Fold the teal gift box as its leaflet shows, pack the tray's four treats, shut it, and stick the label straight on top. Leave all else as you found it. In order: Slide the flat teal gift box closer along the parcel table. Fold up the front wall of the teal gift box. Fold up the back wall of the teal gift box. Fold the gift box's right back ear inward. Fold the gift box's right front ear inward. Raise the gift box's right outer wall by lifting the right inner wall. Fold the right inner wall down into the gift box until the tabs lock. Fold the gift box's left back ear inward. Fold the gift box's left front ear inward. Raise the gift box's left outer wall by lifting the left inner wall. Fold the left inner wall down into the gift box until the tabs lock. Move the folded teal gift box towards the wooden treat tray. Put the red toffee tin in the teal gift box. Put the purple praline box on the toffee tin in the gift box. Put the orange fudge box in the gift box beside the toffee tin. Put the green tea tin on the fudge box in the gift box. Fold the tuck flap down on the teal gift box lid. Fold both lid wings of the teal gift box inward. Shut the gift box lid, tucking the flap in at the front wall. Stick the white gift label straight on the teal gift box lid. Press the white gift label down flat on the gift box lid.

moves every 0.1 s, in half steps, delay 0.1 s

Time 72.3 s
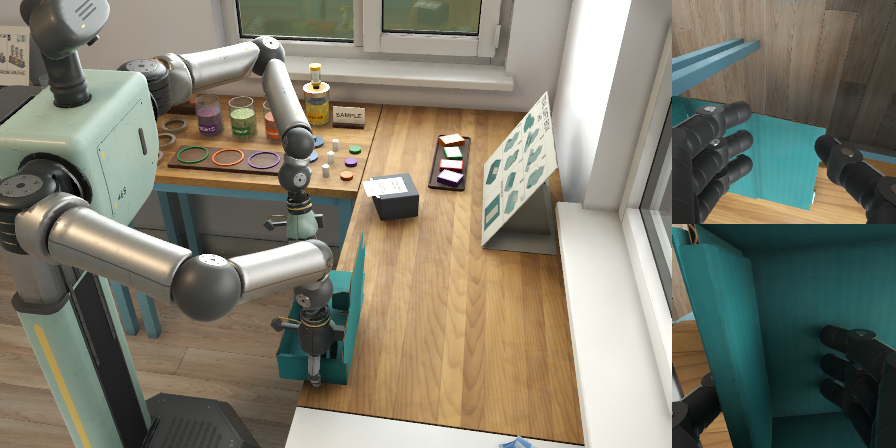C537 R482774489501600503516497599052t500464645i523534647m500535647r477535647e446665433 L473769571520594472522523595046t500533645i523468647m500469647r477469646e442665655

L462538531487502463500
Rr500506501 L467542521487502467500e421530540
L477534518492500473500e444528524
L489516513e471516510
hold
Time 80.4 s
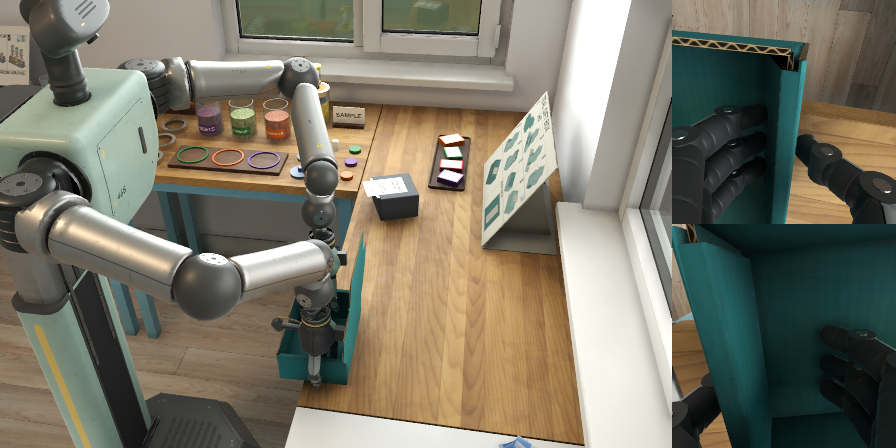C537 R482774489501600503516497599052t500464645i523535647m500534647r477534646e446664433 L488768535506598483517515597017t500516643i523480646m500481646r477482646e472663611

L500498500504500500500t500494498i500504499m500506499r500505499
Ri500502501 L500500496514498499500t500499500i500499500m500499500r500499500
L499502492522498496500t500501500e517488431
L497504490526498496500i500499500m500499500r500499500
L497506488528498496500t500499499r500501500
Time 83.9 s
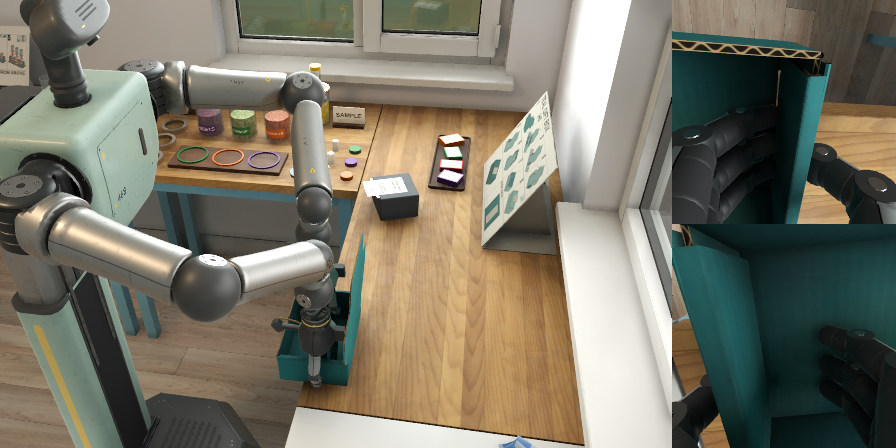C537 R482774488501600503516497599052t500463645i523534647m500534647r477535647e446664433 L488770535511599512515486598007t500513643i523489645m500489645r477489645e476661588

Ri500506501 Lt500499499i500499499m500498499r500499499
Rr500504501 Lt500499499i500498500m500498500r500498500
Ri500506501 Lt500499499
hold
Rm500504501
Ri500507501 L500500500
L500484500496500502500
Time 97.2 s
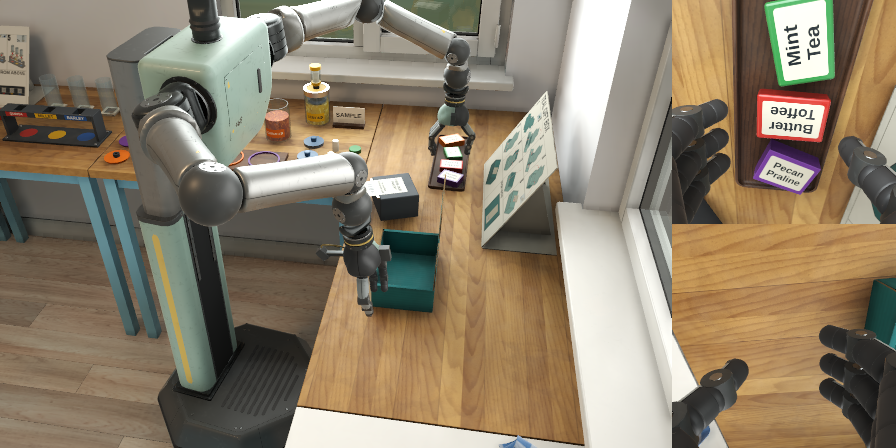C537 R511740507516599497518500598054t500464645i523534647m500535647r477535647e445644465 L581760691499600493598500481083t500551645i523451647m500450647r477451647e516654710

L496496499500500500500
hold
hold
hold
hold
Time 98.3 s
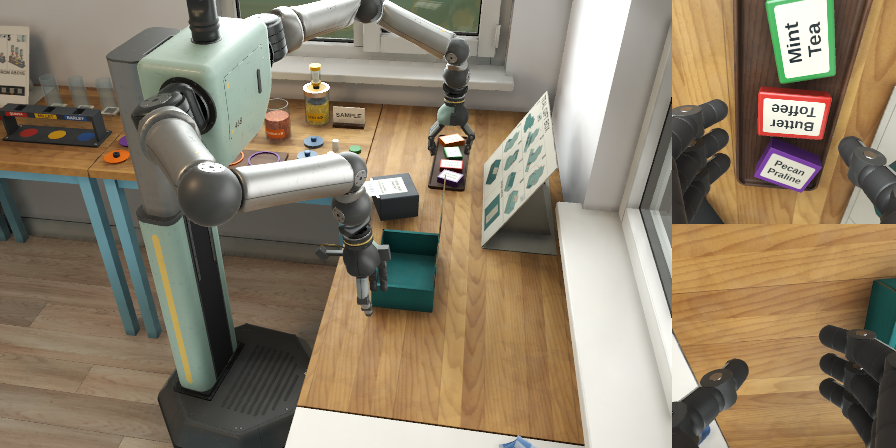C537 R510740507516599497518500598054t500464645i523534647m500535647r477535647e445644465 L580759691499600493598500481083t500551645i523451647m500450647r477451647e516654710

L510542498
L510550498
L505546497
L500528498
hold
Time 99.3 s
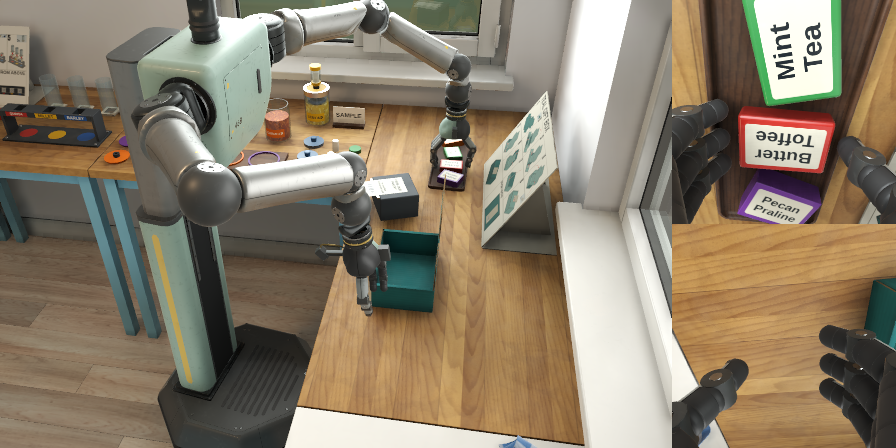C537 R510740507516599497518500598054t500464645i523534647m500535647r477535647e445644465 L582770690498600493598500482080t500550645i523452647m500452647r477452647e519660705

Lt500491500i500510500m500505500r500505500
Lt500505500i500505500m500505500r500505500
Lt500503500i500500499m500501500r500501500
Lt500498500i500500499m500502500r500502500
Lt500493500i500503500m500503500r500503500
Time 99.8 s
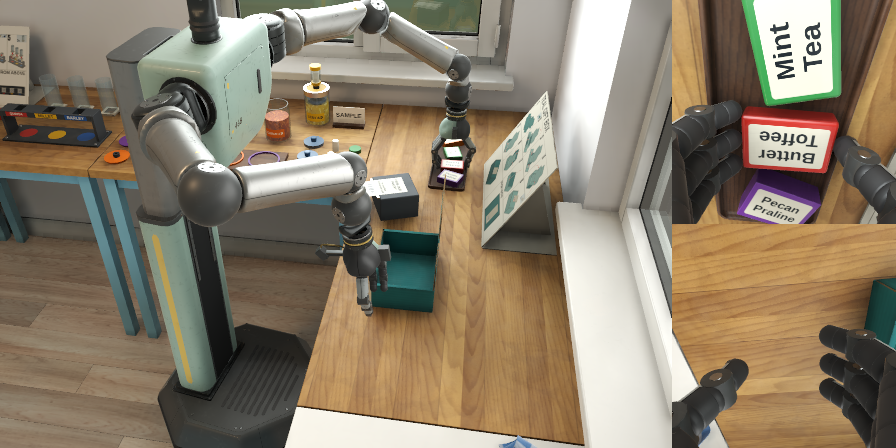C537 R510740507516599497518500598054t500464645i523534647m500535647r477535647e445644465 L582770690498600493598500482068t500546645i523460646m500461647r477460647e519659705

Li500503500
Lt500492499i500505500m500505499r500506499
Lm500506499
hold
Li500505500
Lt500492500
hold
L498494499
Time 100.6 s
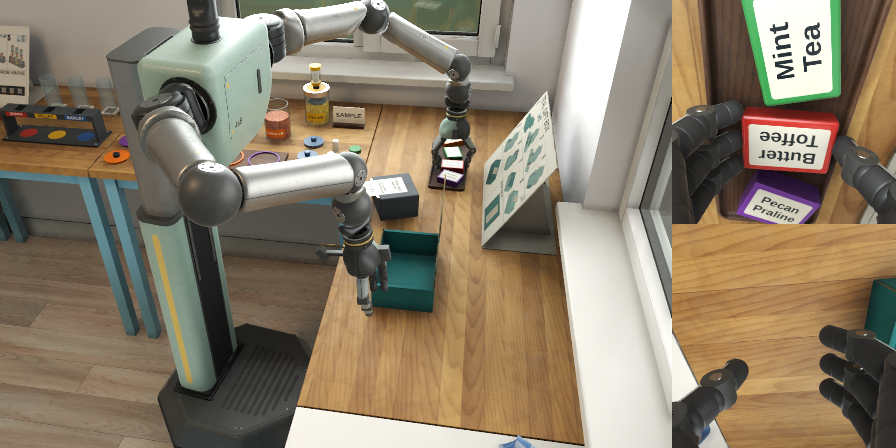C537 R510740507516599497518500598054t500464645i523534647m500535647r477535647e445644465 L582770690498600493598500482066t500546645i523462647m500462646r477462646e519660705

L498472499
L498450499
L498440499
L498442499
L498464500
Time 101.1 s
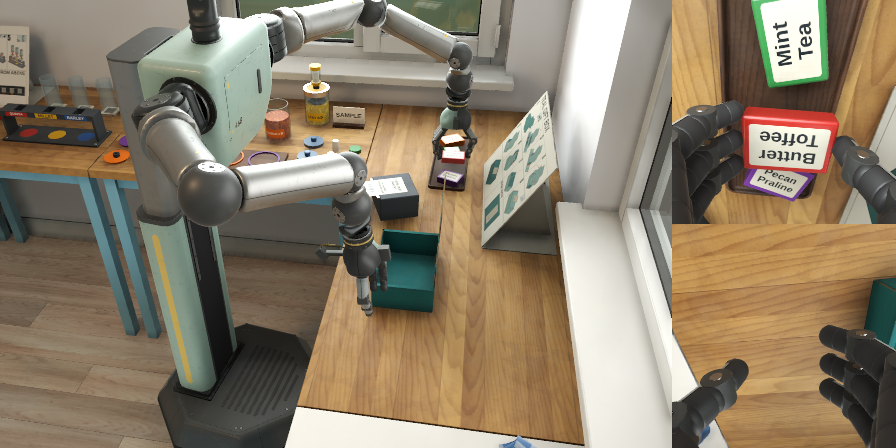C537 R510740507516599497518500598054t500464645i523534647m500535647r477535647e445644465 L582759690499600493598500482066t500546645i523462647m500462646r477462646e517654709

hold
L498498499
hold
L498488499
L494446491500498498500
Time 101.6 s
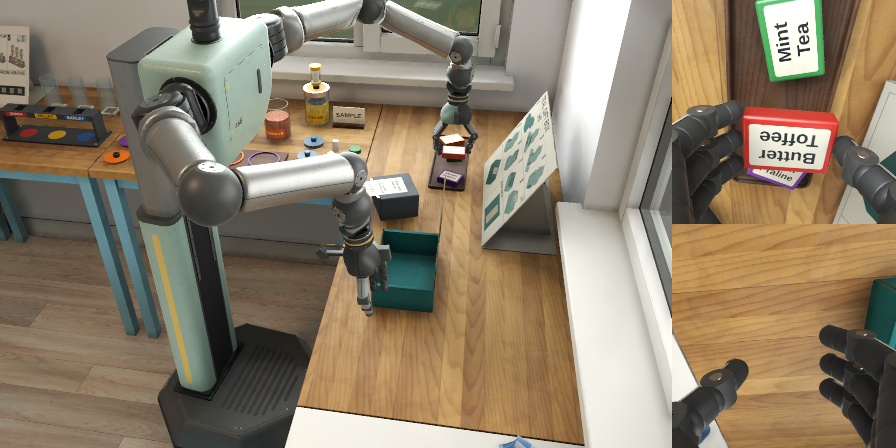C537 R510740507516599497518500598054t500464645i523534647m500535647r477535647e445644465 L582758690498600493598501482066t500546645i523462647m500462646r477462646e517654709

L487408478500492498500
L469420446500476500500e484470518
L450460411500462500500e489486513
L442486393498456500500e494496508
L441498391498454500500e502502500
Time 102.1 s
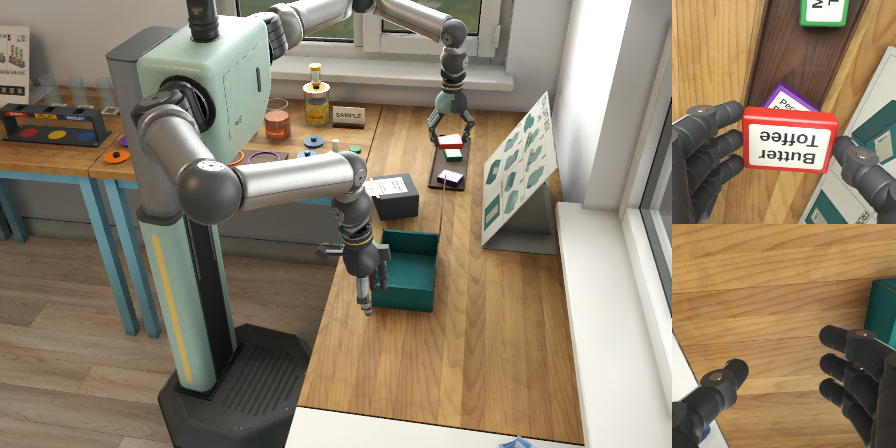C537 R510739507516599497518500598054t500464645i523534647m500535647r477535647e445644465 L575743676501600492600499502066t500546645i523462647m500462646r477462646e512648714

L443500390498452499500e511504487
L441500389498452499500e521502475
L439500391498452500500
L439498389498452499500
L441498391498452499500
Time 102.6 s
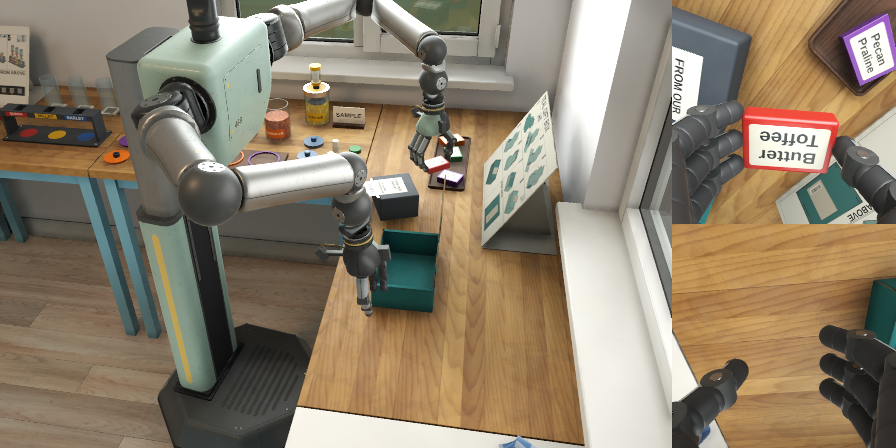C537 R510740507516599497518500598054t500464645i523534647m500535647r477535647e445644465 L560743646506600492589498545066t500546645i523462647m500462646r477462646e516649710

L441500389496452499500e544500432
L443502390496454499500e545496422
L448502391498454500500
L455504387498454500500
L462508384498456499500e541498377
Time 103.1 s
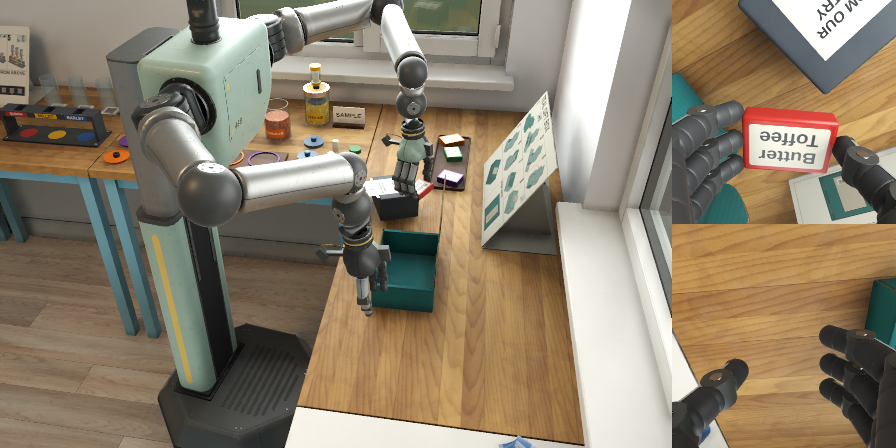C537 R510740507516599497518500598054t500464645i523534647m500535647r477535647e445644465 L546744615511599494562498579066t500546645i523462647m500462646r477462646e527649691

L468510380498458499500e533492369
L472510381498460499500e521500363
L474514383498462499500e510502366
L480518381498464499500e498502363
L498532385498472499500e488512369
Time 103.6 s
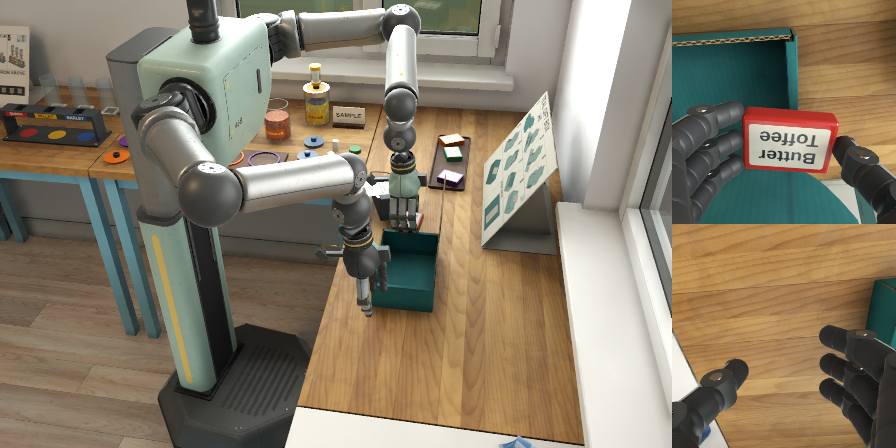C537 R510740507516599497518500598054t500464645i523534647m500535647r477535647e445644465 L539748583514599497528499596066t500546645i523462647m500462646r477462646e535649656

L511552399498484500500
L517574424498494500500
L517586451
L510568481
L504534499
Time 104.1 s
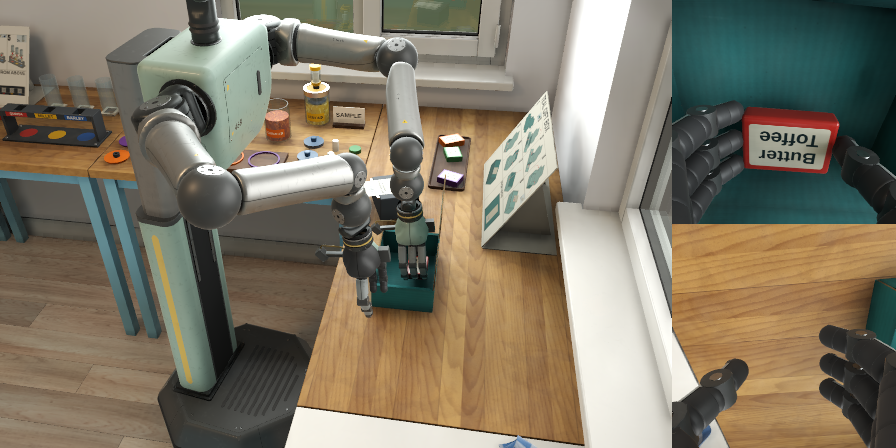C537 R510740506516599497518500598054t500464645i523534647m500535647r477535647e444644465 L542766561514599498518499598066t500546645i523462647m500462646r477462646e531659628

L499516504
L497514505
L499508502
L500502502
hold
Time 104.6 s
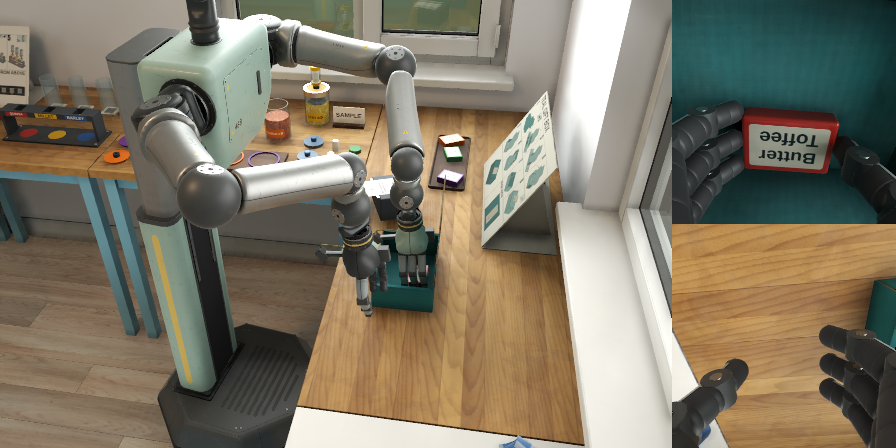C537 R510740506516599497518500598054t500464645i523534647m500535647r477535647e444644465 L542770560514599497518500598066t500546645i523462647m500462646r477462646e530663627

L499498504
hold
hold
L499498504
L499498506
hold
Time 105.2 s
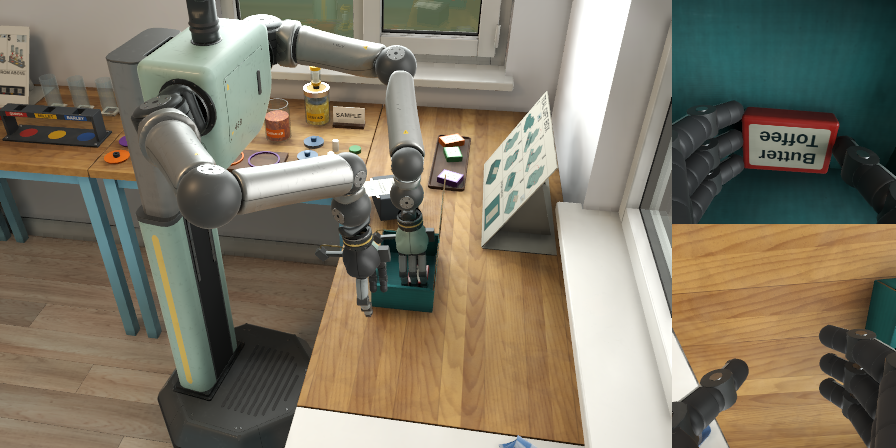C537 R510740506516599497518500598054t500464645i523534647m500535647r477535647e444644465 L543770561514599497518500598066t500546645i523462647m500462646r477462646e530663627

hold
hold
Lt500495500i500502499m500502500r500502500
Lt500499500i500501500m500501500r500501500
Lt500501500i500499500m500499500r500499500
hold
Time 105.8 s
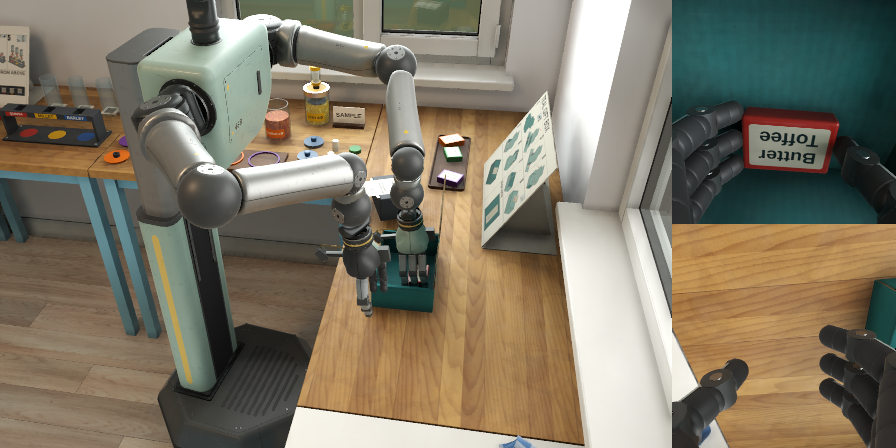C537 R510740506516599497518500598054t500464645i523534647m500535647r477535647e444644465 L543770561514599497518500598067t500546645i523462647m500462647r477462646e530663628

Lt500501500i500499500m500499500r500499500
Lt500501500i500498500m500498500r500498500
Lt500505500i500495500m500495500r500495500
Lt500508500i500489500m500489500r500489500
Lt500507500
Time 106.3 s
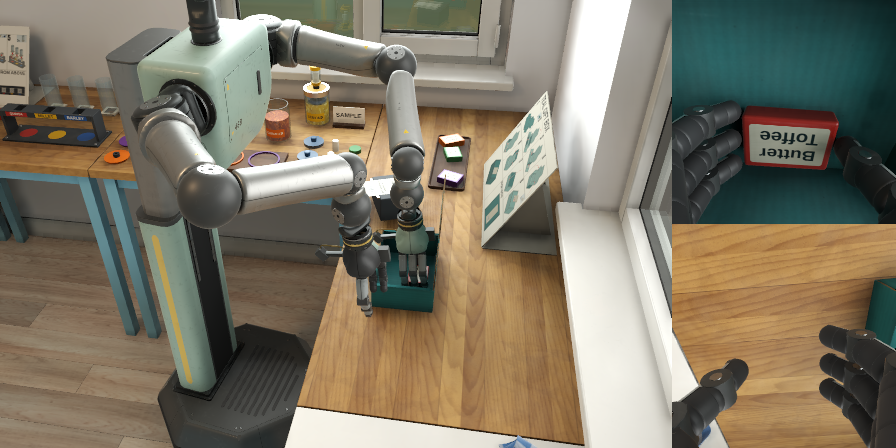C537 R510740506516599497518500598054t500464645i523534647m500535647r477535647e444644465 L543770561514599497518500598074t500549645i523458647m500458647r477458646e530663628

Lt500503500
hold
Lt500498500
L500492502
L500478502
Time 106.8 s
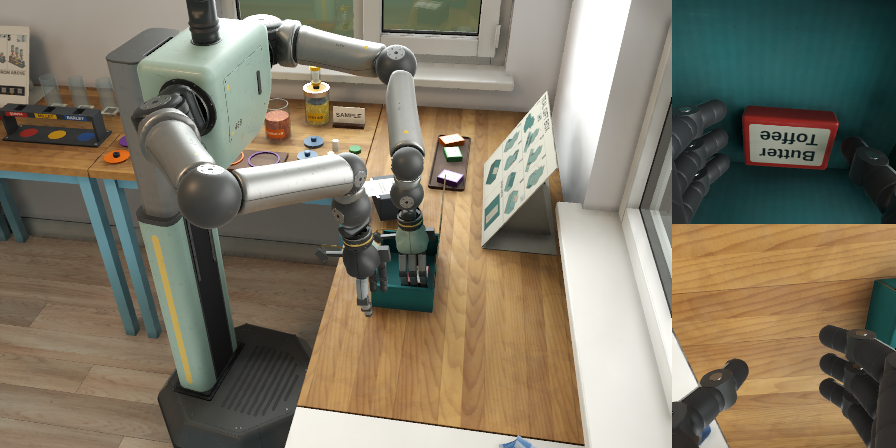C537 R510740506516599497518500598054t500464645i523534647m500535647r477535647e444644465 L543770561514599497518500598085t500553645i523450647m500450647r477450646e530663628

L493452506
L480418509
L474406529t500497500i500502500m500503500r500502500
L478422565t500496500m500502500
L491450594500506500500t500499500i500501500m500501500r500501500e515446583
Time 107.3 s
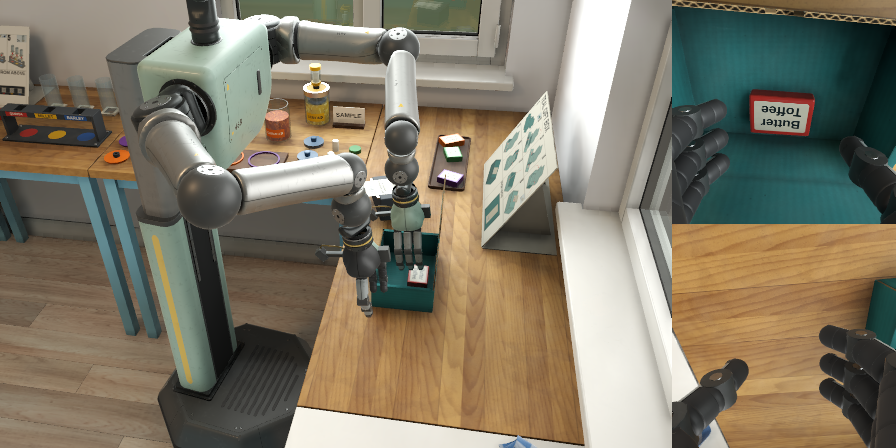C537 R510740506516599498518500598054t500464645i523534647m500535647r477535647e444644465 L538752567515599497518500598082t500551645i523451647m500451646r477451646e533652637

L503472610502518500500m500501500r500501500e512450594
L510484613502532501500t500496500i500502500m500503500r500503500e506468605
L514492610503548503500t500501500i500500499m500501500r500501500e500490615
L518492603502556501500t500497500i500502500m500502500r500502500e493494617
L519492598502560501500t500501500i500501500m500499500r500499500
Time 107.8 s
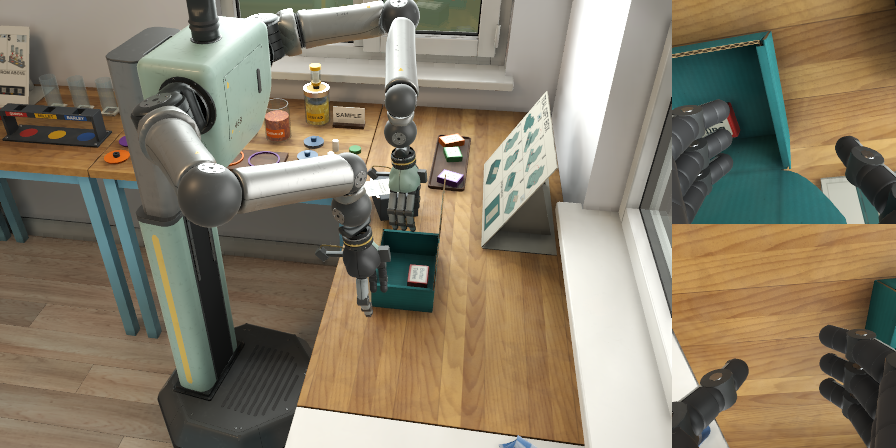C537 R510740507516599497518500598054t500464645i523534647m500535647r477535647e445644465 L541747593513599494546499589079t500549645i523452646m500453646r477453646e535645660

L521492596502560501500
L525494597502560501500
L533496597502560501500
L542496599502560501500e467492578
L548498600502560501500e467488567
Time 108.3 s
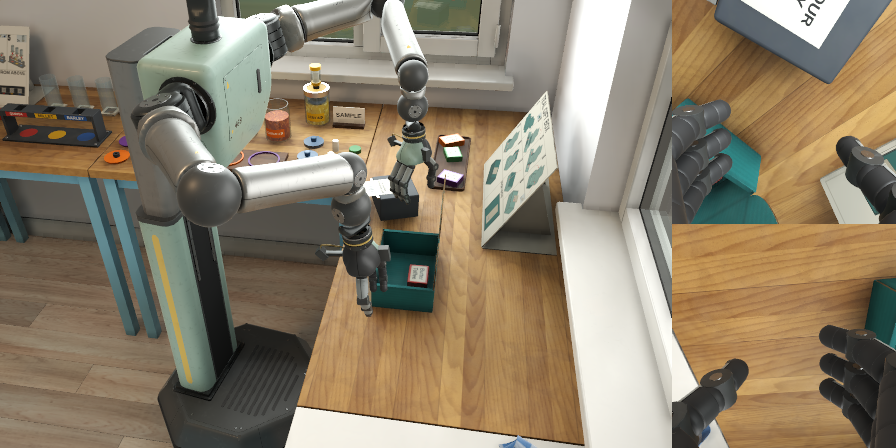C537 R510740507516599497518500598054t500464645i523534647m500535647r477535647e445644465 L548746620507599491586499551079t500549645i523453646m500452646r477452646e528643689

L554498598502560500500e470496554
L556500600504560499500e473508550
L556498600504560499500i500499500e478514538
L556500598502558501500e484518528
L556500596502558501500
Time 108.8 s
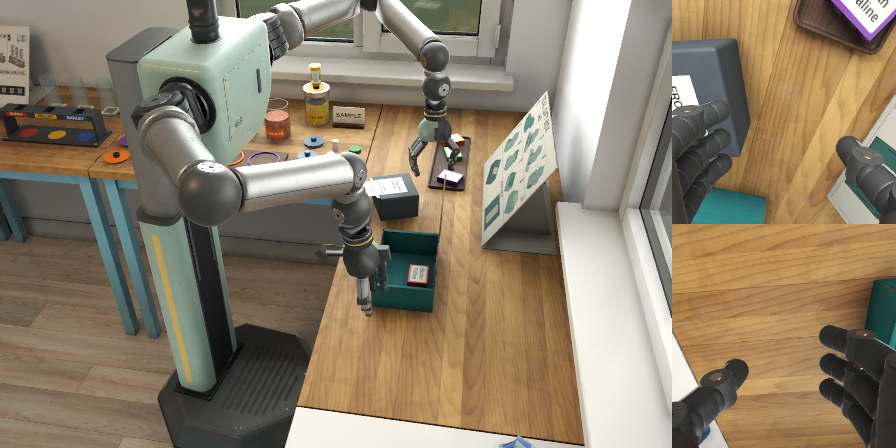C537 R510740507516599497518500598054t500464645i523534647m500535647r477535647e445644465 L564746650500600491600499493080t500549645i523452646m500452646r477452646e518644706

L556502596502558500500e499510502
L556506596504560499500e503508497
L544528582504550499500e513514485
L529564553502534500500e520536479
L512574526502518500500e518548481
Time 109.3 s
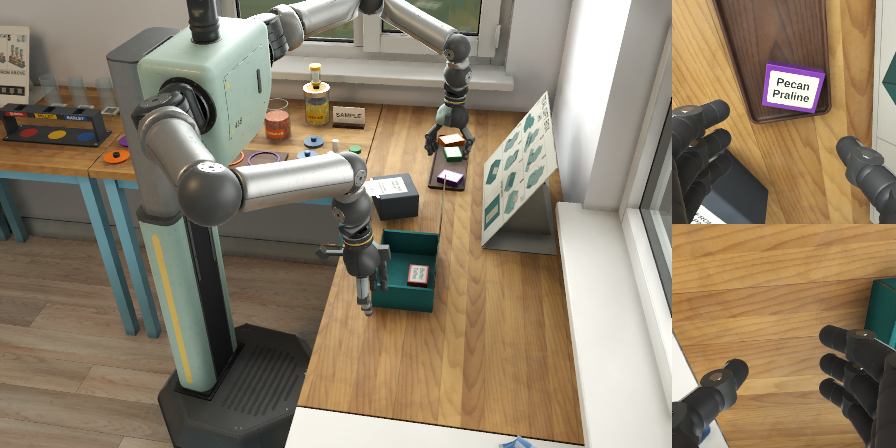C537 R510740507516599497518500598054t500464645i523534647m500535647r477535647e445644465 L577751672496600494587500451080t500550645i523452646m500452646r477452646e518647706

L502544510e512526489
hold
L497494497500500498500
hold
L500508498t500499500i500501500m500501500r500501500
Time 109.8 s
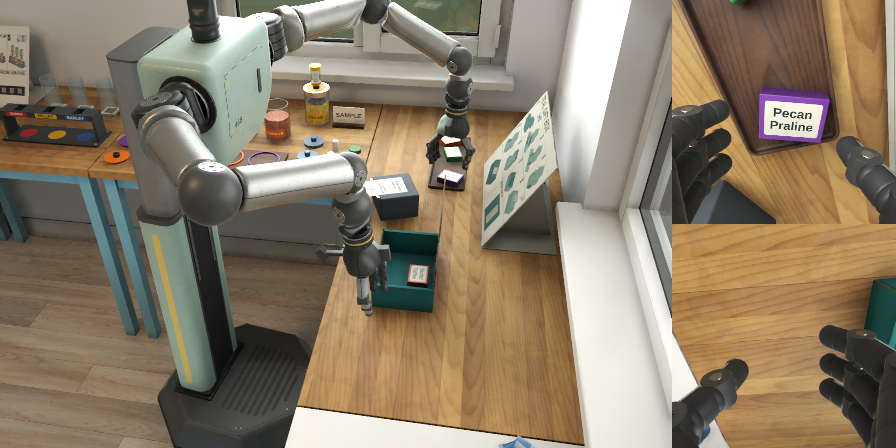C537 R510740507516599497518500598054t500464645i523534647m500535647r477535647e445644465 L578759674496600494584500446080t500550645i523452646m500452646r477452646e520652705

L505530495500498500500t500495500i500503500m500503500r500503500
L509544494t500499500i500501500m500501500r500501500
L505550495
L501540496
L498518499
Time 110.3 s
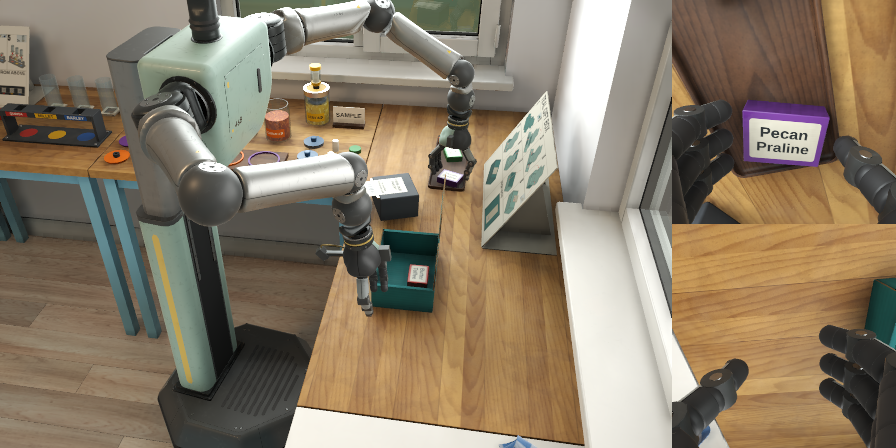C537 R510740507516599497518500598054t500464645i523534647m500535647r477535647e445644465 L579769673495600494585501447076t500548645i523454646m500454646r477454646e523657701

hold
hold
Lt500498500i500503500m500503500r500503500
L498498500t500495500i500507500m500507500r500507500
Lt500491500i500510500m500510500r500510500
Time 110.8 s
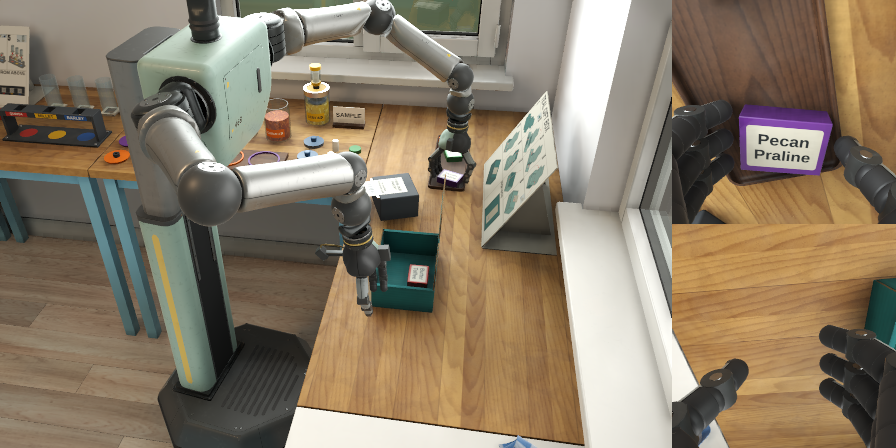C537 R510740507516599497518500598054t500464645i523534647m500535647r477535647e445644465 L579770672496600494585500447075t500548645i523455646m500455646r477455646e523658700

Lt500490500i500505500m500505500r500505500
Lt500495500i500505500m500505500r500505500
Lt500500499i500501500m500501500r500501500
Lt500497499i500502500m500502500r500502500
Lt500493499i500503500m500504500r500503500
Lt500492500i500504500r500504500
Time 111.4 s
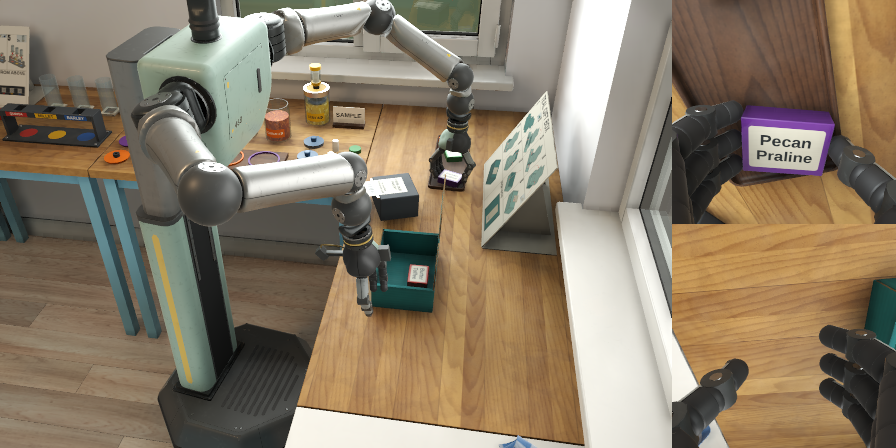C537 R510740507516599497518500598054t500464645i523534647m500535647r477535647e445644465 L579770673496600494585500447063t500542645i523462647m500461647r477461647e523658700

Lt500492500i500505500m500505500r500505500
Lt500492499
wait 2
Lt500492499
L498488500
L498464500
L498444499
L498438499
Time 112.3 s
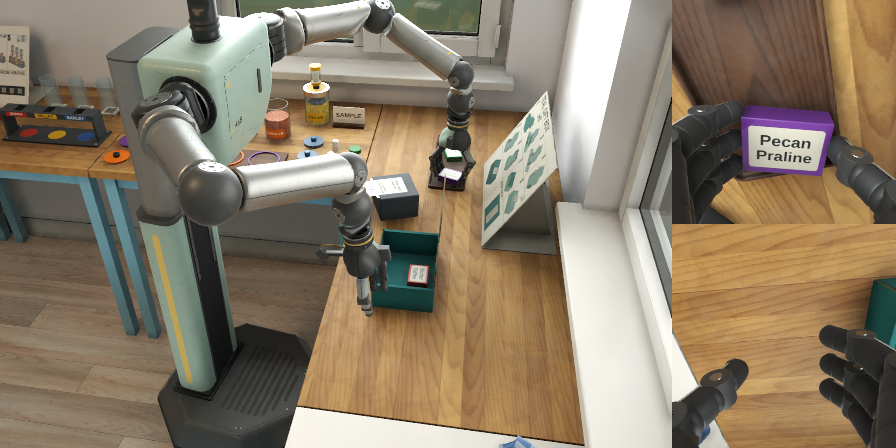C537 R510740507516599497518500598054t500464645i523534647m500535647r477535647e445644465 L580767673496600494585500447061t500541645i523463647m500462647r477462647e522657701

L498450500
L498474499
hold
hold
hold
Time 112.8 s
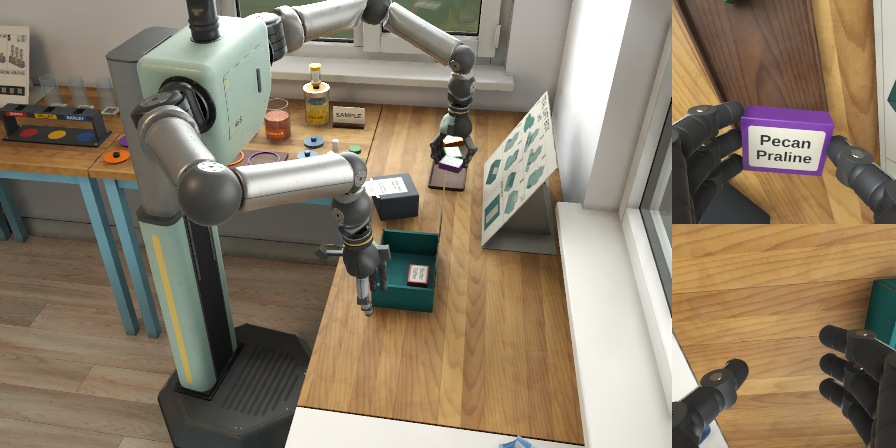C537 R510740507516599497518500598054t500464645i523534647m500535647r477535647e445644465 L579758672496600494585500447061t500541645i523463647m500462647r477462647e521652703

hold
hold
L496498499
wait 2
L494450493500496500500
L488408484500490498500
L471418457500472498500
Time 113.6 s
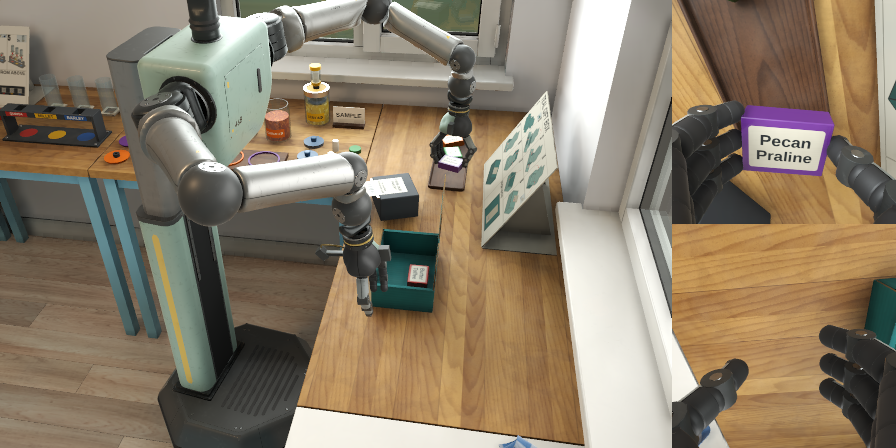C537 R511740507516599497518500598054t500464645i523534647m500535647r477535647e445644465 L579751671496600494586500449061t500541645i523463647m500462647r477462647e519649706

L453456433498452500500e492484508
L448482418498444500500e497496505
L445494414498440500500e502506500
L445500416498440500500e509508488
L445502416498440499500
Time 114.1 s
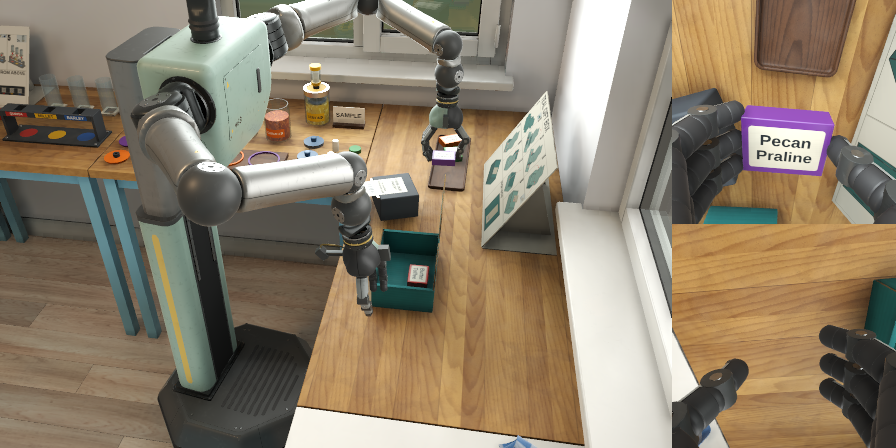C537 R510740507516599497518500598054t500464645i523534647m500535647r477535647e445644465 L567743652501600491600498493061t500541645i523463647m500462647r477462647e517648708

L443500415498440499500
L443498415496440501500
L445500414496440501500
L445500414498440499500e533502447
L448502412498440499500e537498432
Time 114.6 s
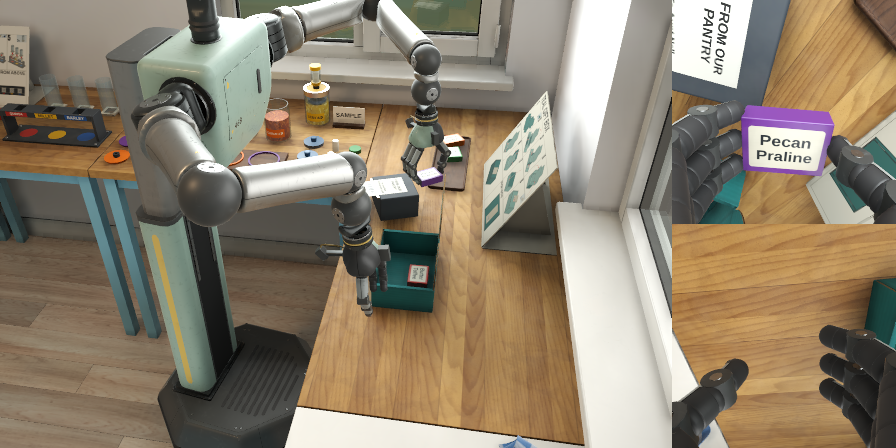C537 R510740507516599497518500598054t500464645i523534647m500535647r477535647e445644465 L554744631506599491591498542061t500541645i523463647m500462647r477462647e522650701

L451504405498442500500
L455506398498444500500
L465506393496448499500e534492385
L472510390498450499500e529488372
L476510391498452499500e519498372
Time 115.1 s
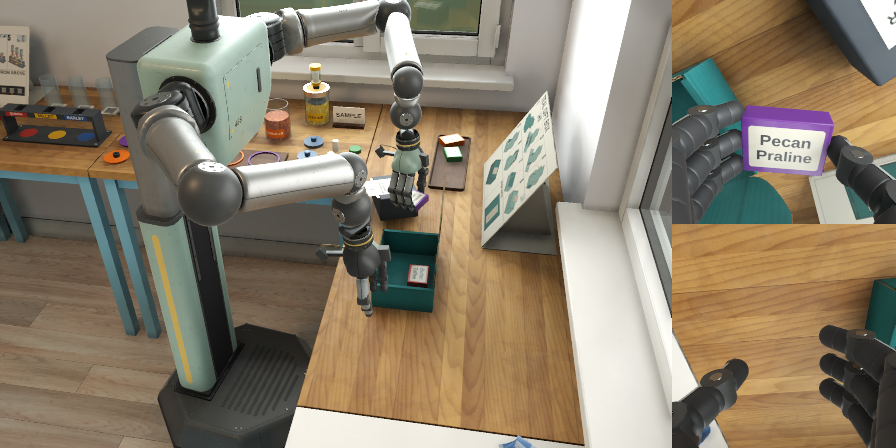C537 R510740507516599497518500598054t500464645i523534647m500535647r477535647e445644465 L542745604512599494557499582061t500541645i523463647m500462647r477462647e532650677

L476510389498454499500e508494371
L481514392498458500500e498502369
L499516391498470500500e490514381
L513530398498482499500e485528395
L517554422498492499500
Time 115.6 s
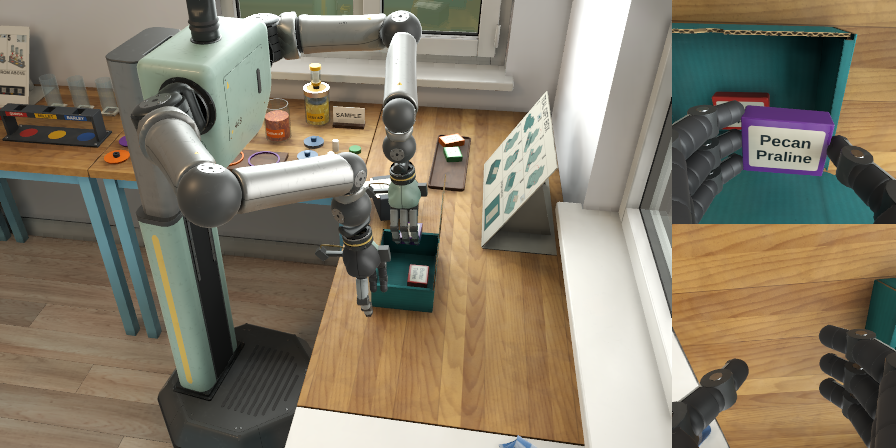C537 R510740506516599497518500598054t500464645i523534647m500535647r477535647e445643465 L539750571514599498520499598061t500541645i523463647m500462647r477462647e533651637

L515572451
L509560479
L503532497
L499516504
L499514504
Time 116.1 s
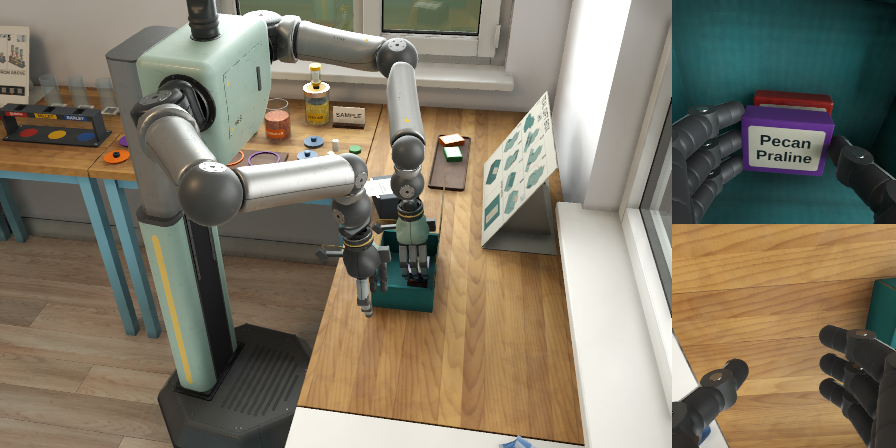C537 R510740506516599497518500598054t500464645i523534647m500535647r477535647e445643465 L542763560514599498518500598061t500541645i523463647m500462647r477462647e531659628

L499510504e500518500
L499502502
L499498502500498500500
hold
hold
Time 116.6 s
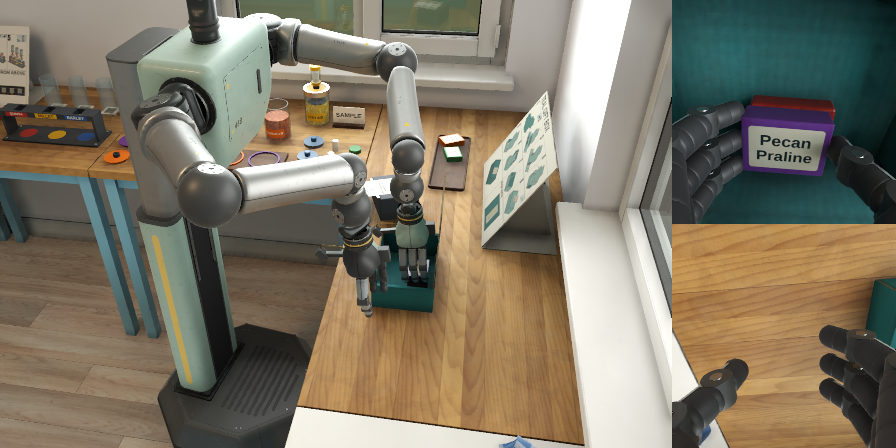C537 R510740506516599497518500598054t500464645i523534647m500535647r477535647e445644465 L542765561515599497518500598061t500541645i523463647m500462647r477462647e531662629

hold
hold
L501498504
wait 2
L499498504
hold
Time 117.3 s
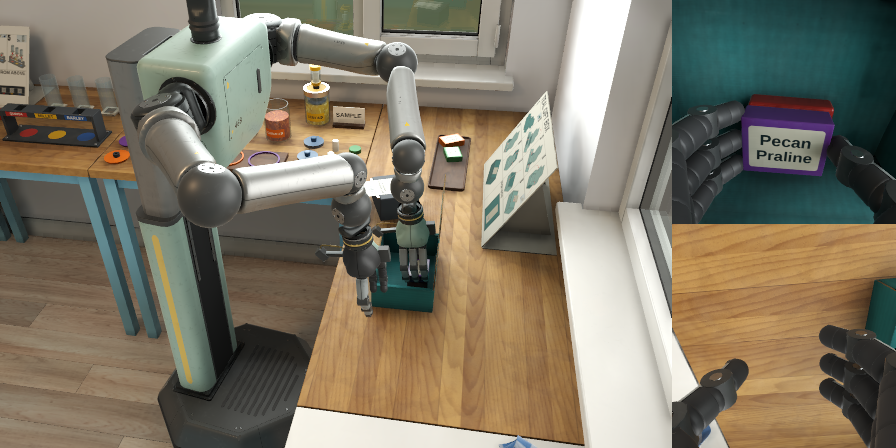C537 R510740506516599497518500598054t500464645i523534647m500535647r477535647e445644465 L543766561515599497518500598061t500541645i523463647m500462647r477462647e531662629

hold
Lt500496500i500502500m500503500r500502500
Lt500499500i500501500m500501500r500501500
Lt500501500i500499500m500499500r500499500
Lt500501500
Lt500501500i500498500m500498500r500498500
Lt500501500
Lt500505500i500495500m500495500r500495500
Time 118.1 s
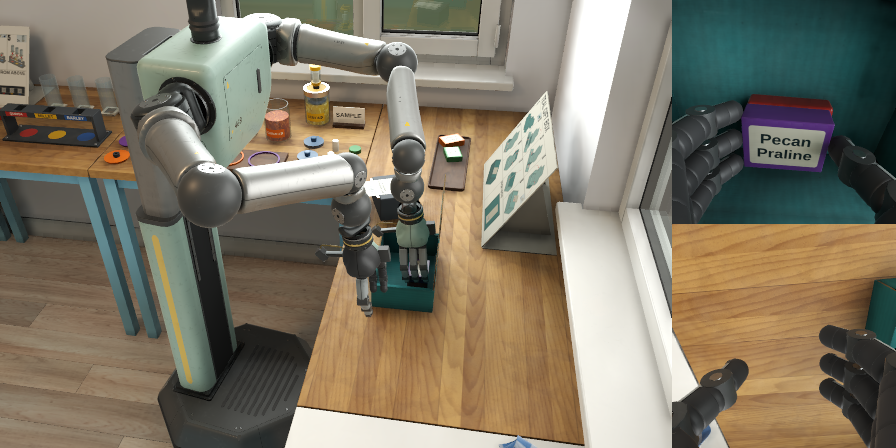C537 R510740506516599497518500598054t500464645i523534647m500535647r477535647e445644465 L543766561515599497518500598065t500543645i523461647m500461647r477460647e531662629

Lt500508500i500492500m500492500r500492500
Lt500506500
hold
hold
hold
L499490502
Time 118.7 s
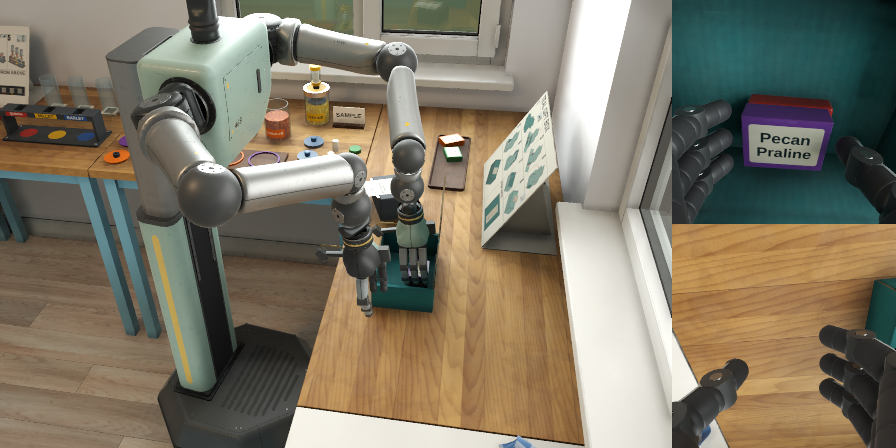C537 R510740506516599497518500598054t500464645i523534647m500535647r477535647e445644465 L543766561515599497518500598078t500549645i523453647m500453647r477453647e531662629

L499476502
L490450511
L473422525e511452528
L470422556500502500500t500502500i500497500m500498500r500498500e515438554
L485448592e517454582
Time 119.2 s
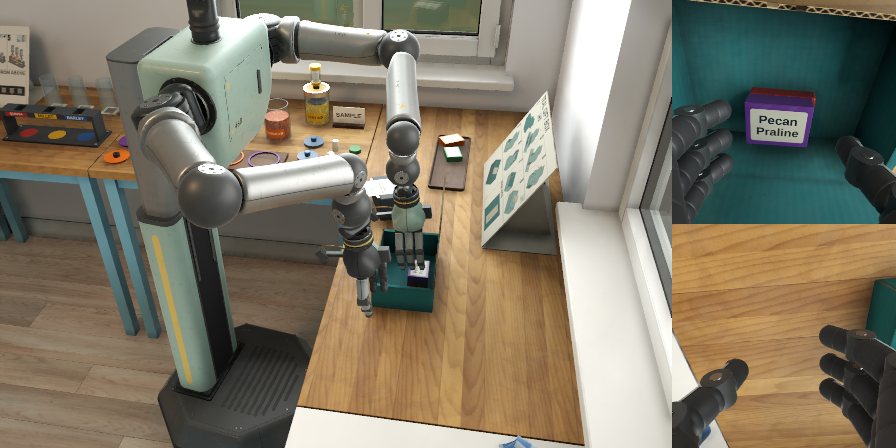C537 R510740506516599498518500598054t500464645i523534647m500535647r477535647e445644465 L539753564515599497518500598079t500549645i523453647m500453647r477453647e532656633

L502474615500510502500r500498500e515474605
L512490620500520502500
L518492621502530501500
L521488616503536503500
L524490618503538503500e481488618
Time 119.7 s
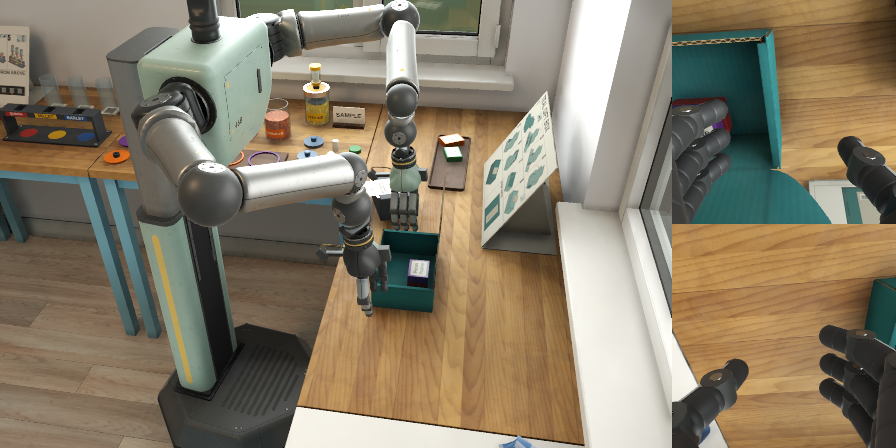C537 R510740507516599497518500598054t500464645i523534647m500535647r477535647e445644465 L541748595513599495535500594082t500551645i523450647m500451647r477451647e535648662

L526492619502538501500e471488614
L530494616502534501500e464490609
L533496613502526501500
L537498614502522501500
L539498614500520502500
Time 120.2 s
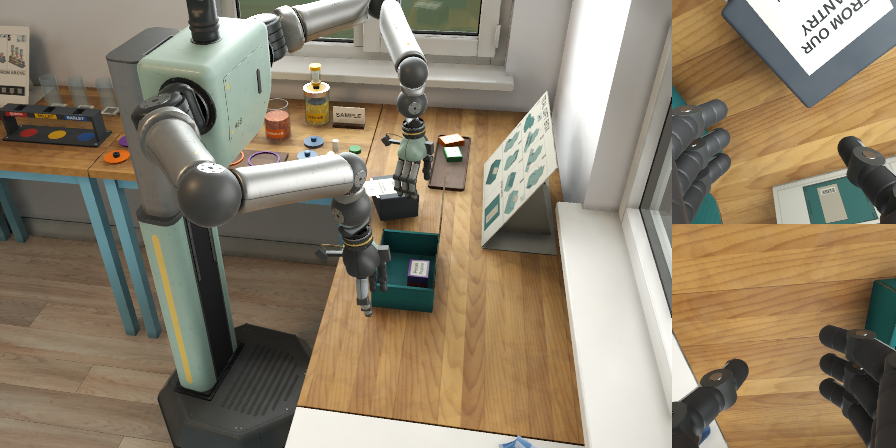C537 R510740507516599497518500598054t500464645i523534647m500535647r477535647e445644465 L549746626510599494561499579082t500551645i523450647m500451647r477451647e526645693

L539500612500518502500e453504573
L541498612502518500500e455502562
L541498612502518500500e459504551
L539500612502518501500e463510544
L540498610502518500500e467506535
